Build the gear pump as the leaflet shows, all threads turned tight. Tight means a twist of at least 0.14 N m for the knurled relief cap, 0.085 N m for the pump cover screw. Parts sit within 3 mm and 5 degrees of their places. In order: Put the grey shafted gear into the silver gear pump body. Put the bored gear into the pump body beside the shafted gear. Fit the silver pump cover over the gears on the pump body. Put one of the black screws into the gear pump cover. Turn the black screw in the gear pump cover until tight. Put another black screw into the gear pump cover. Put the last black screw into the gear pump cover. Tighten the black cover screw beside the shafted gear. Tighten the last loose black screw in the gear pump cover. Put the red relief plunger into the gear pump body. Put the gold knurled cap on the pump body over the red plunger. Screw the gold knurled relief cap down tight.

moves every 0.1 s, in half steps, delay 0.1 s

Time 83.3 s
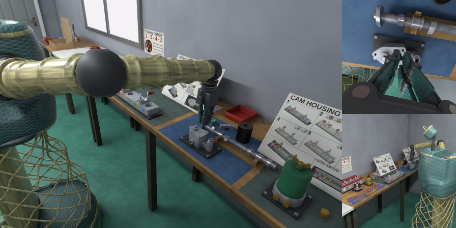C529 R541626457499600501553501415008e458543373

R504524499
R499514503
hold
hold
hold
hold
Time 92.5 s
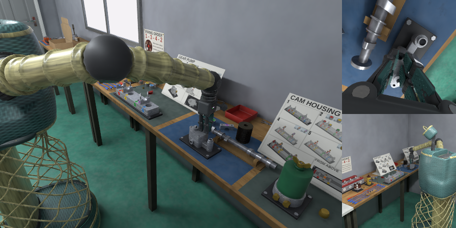C529 R542638459500600500446500416014e461537381

R498498494500428500500e498514488
R499498498500454500500
R500500500500480500500
hold
hold
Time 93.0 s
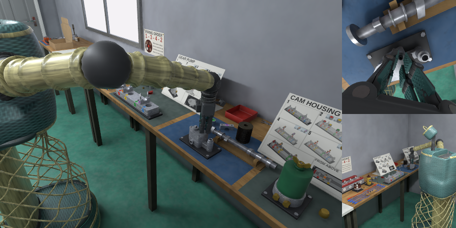C529 R541638458500600500499500400014e460539379

R499498503500522500486
R499500504500548500500
R501500508500574500500e504490513
R501500510500594500500e505490515
R503500510501604502500e504486518
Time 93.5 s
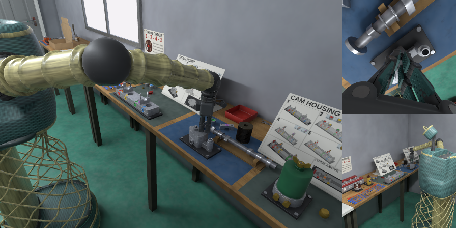C529 R542638459500600500467500406008e460538380

R504498507501606502500e504482520
R506498506500606500500e505482522
R506498504500606500500e502480520
R507498502502606499500
R507498502500608500500
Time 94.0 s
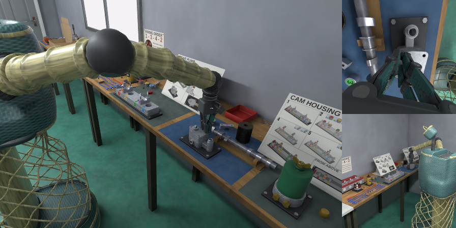C529 R543638460500600500403500475008e461533386

R506498500500610500500e501476523
R506498498500610500500
R505498496501610502500e500480519
R502498493501610502500
R502498493500610500500
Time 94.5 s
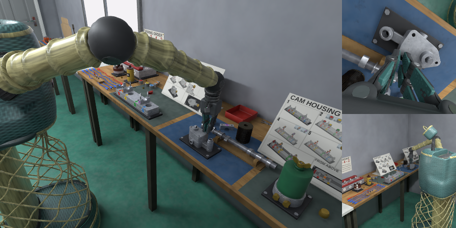C529 R546637460500600500429500570008e462527391

R499498492500610500500e497470524
R498498492501610502500e495470525
R496498493501610502500e495468529
R494498494499612503500e494466533
R492498494499612503500e495464535
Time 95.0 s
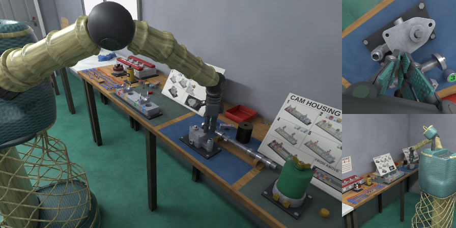C529 R547637457500600501524499597008e461519398

R490498495501614502500e492460540
R489498497501616502500e492460547
R487498500501616502500e492460553
R486498502501616502500e490458560
R487498504501614502500e490460566
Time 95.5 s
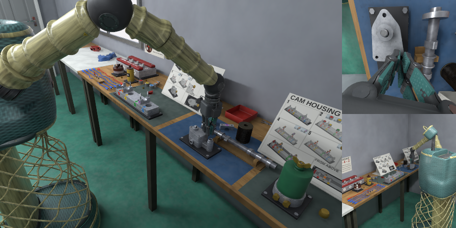C529 R545637455500600501597500525008e459509409

R487498506499614503500e491466570
R488498508499612503500e492470572
R490498508501592502500e491474570
R494498506500564500500e492478572
R496498506500534500500e494486552
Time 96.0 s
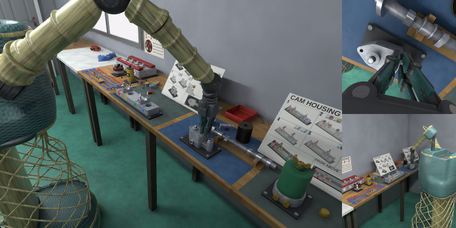C529 R542637456500600500572500431008e456500427

R497498505500512500500
hold
hold
R498498501500476500510e501500502
R500498500500450500506
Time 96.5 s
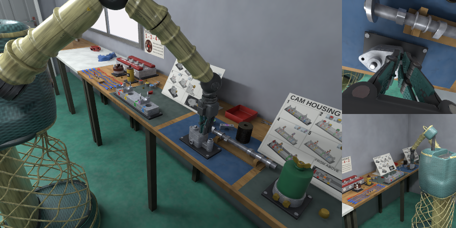C529 R542637456500600500560500420008e456498434

R504500499500420500500
R509500495500396500500
R510500497500386500500e510528427
R508498499499384498500e509532425
R509498503499384498500e510536429
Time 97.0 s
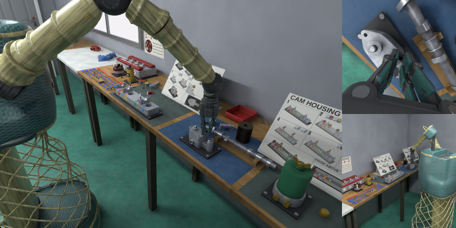C529 R544637455500600500599500485014e457502423

R508498504500382500500e510538436
R508500504500384500500
R506502506499384498500e508540447
R504498511499384498500e508540449
R501498510500384500500e507538456
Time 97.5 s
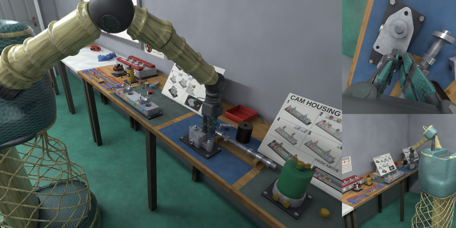C529 R546637456500600500559500581014e460512407

R501500510500386500500e507536464
R499500511499390498500e506536467
R497498509499390498500e505532469
R492498509500390500500e503530472
R492498509500388500500e502528474
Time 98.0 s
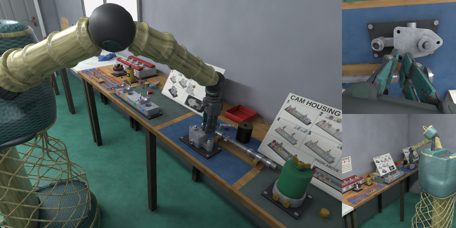C529 R546637459500600500458500591014e461521396

R492502507499388498500e501530472
R491500505499390498500e499526473
R488498502500390500500e500524475
R488500502500390500500e498524475
R489500499499392498500e498524475
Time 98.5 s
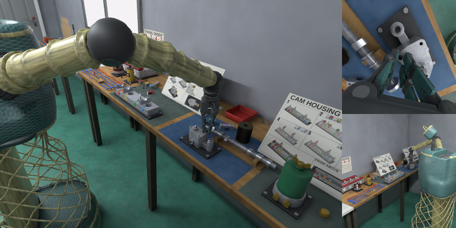C529 R544637460500600500400500509014e461529389

R491500499499394498500e497520478
R492498496499396498500e499524477
R492500496498402501500
R494500496498420501500
R495498497500446500500
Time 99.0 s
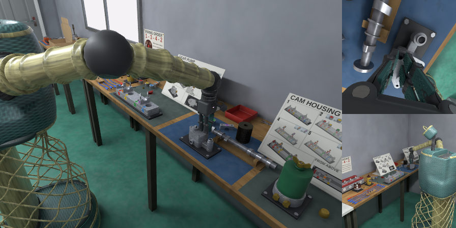C529 R542638459500600500437500422014e461535383

R496498499500474500500
hold
R501500502500500500500
hold
R501498502500506500486
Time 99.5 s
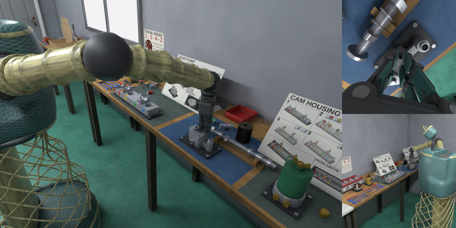C529 R541638459500600500458500409014e461535382

R499498503500526500500e500500500
R499498504500552500500
R502498506500578500500
R504498507500598500500e502482520
R506498506500606500500e502484518
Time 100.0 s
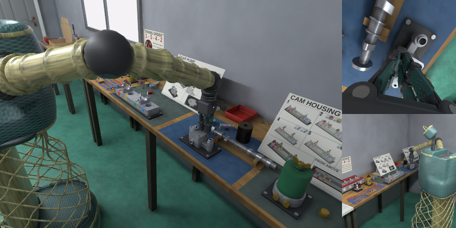C529 R542638460500600500429500430008e461533384

R506498504502606499500e502480520
R507498502502606499500
R506498500501608502500e502478525
R506498498501608502500
R505498496501610502500e500474525
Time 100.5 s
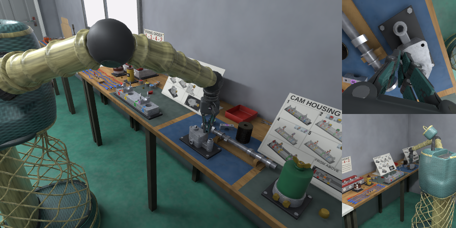C529 R545638460500600500402500522008e462528390

R503498495500612500500
R502498493498612501500e499472528
R500498494499612503500
R498498492501612502500
R496498493501612502500e495466531
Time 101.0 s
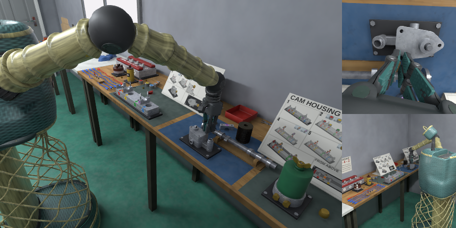C529 R547637459500600500469500595008e461521397

R494498494501610502500e495468531
R492498494501612502500e494464540
R490498495501616502500e492462547
R488498496499616503500e492462551
R487498498499616504500e492460558
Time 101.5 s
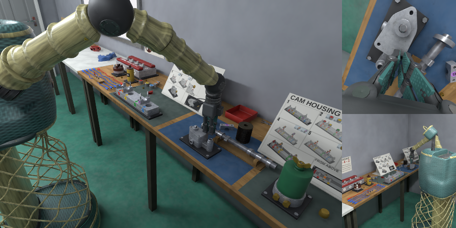C529 R546637456501600501568499573008e459511406

R485498501501616502500e491460564
R486498502501616502500e491462568
R487498506501616502500e491468575
R488498508501618502500e490470579
R488498508501610502500e490476577
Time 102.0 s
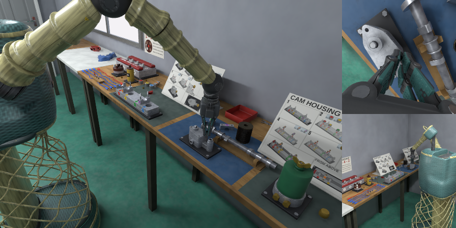C529 R544637455501600500596500473008e457501423

R492498509501586502500e491482575
R494498506499556503500e493488570
R496498506498526501500e497494543
R497498503500508500500
hold
